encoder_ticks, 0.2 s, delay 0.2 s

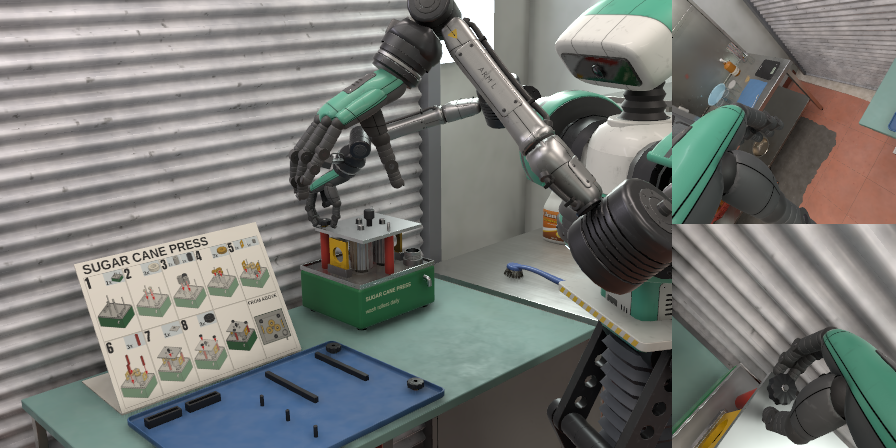R joints 13 102 -35 76 83 -42 40, 385 -718 227, -2 0 -100, 67 -74 -2, 34, tips 16 22 124, 24 71 126, 6 71 125, -10 41 57, -22 41 51. L joints 89 41 -44 95 62 -109 38, 504 208 526, 0 0 -100, -100 0 0, 96, tips 15 12 123, 21 -106 124, 4 -106 125, -13 -107 122, -28 -104 102. Torso joints 444. Base. Camera 689 1153 739, -17 -95 -26, -98 18 -4
2200,3203,1648,2914,2990,1571,2501,34,16,22,124,24,71,126,6,71,125,-10,41,57,-22,41,51,3063,2510,1546,3127,2758,807,2482,96,15,12,123,21,-106,124,4,-106,125,-13,-107,122,-28,-104,102,444,0,0,2048

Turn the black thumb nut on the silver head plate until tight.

2365,3136,1543,2754,3402,1549,1734,34,15,21,125,24,70,125,6,70,125,-10,41,57,-21,40,52,3063,2510,1545,3126,2757,808,2481,96,15,12,123,21,-106,124,4,-106,125,-13,-107,122,-28,-104,102,444,0,0,2048
